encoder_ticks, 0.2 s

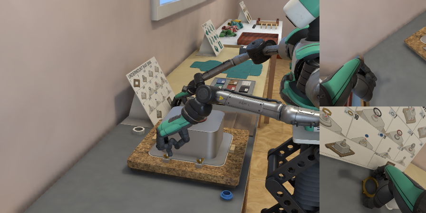R joints 78 50 -110 55 67 -27 53, 613 -468 775, 1 0 -100, 92 -39 0, 74, tips 15 2 124, 21 91 126, 4 92 126, -13 92 122, -28 93 108. L joints 105 103 -102 124 69 -57 32, 421 415 1003, 1 0 -100, -100 -9 -1, 0, tips 22 -44 81, 17 -48 125, 6 -43 75, -10 -40 66, -22 -38 60. Torso joints 289. Base. Camera 167 1330 1513, 28 -89 -36, -95 -30 0
2939,2621,795,2671,2806,1738,2647,74,15,2,124,21,91,126,4,92,126,-13,92,122,-28,93,108,3245,3219,893,3458,2832,1396,2410,0,22,-44,81,17,-48,125,6,-43,75,-10,-40,66,-22,-38,60,289,0,0,2048

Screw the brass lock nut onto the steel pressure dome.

2938,2621,796,2669,2809,1738,2644,53,15,14,124,21,80,126,4,80,126,-13,80,122,-27,84,109,3246,3219,893,3458,2832,1396,2410,0,21,-44,81,17,-48,125,6,-43,74,-10,-40,66,-23,-38,60,288,0,0,2048
